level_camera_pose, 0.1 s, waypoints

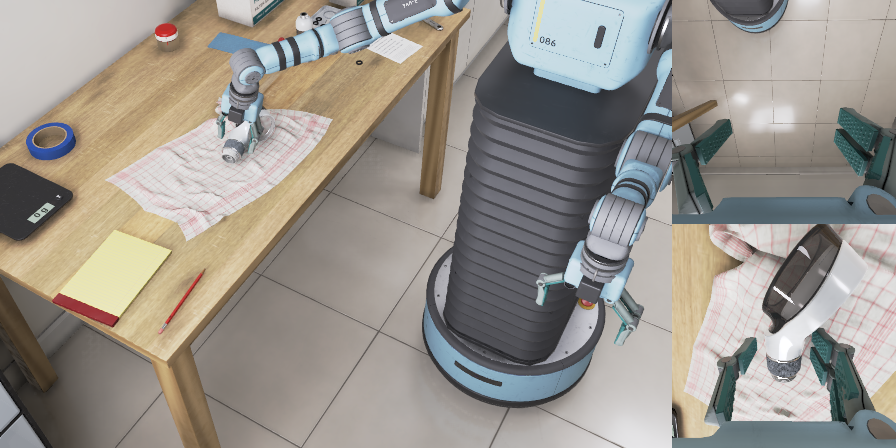R -259 1149 1336, -22 97 14, 94 24 -25, 69. L 371 985 690, 0 100 0, 86 0 -52, 120. Camera 1946, -2 74 68, 100 2 0
R435787584478597514594524475069 L593746423500600500586500448120

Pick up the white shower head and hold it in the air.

R434793584478597515594525475026 L593746423500600500586500449120
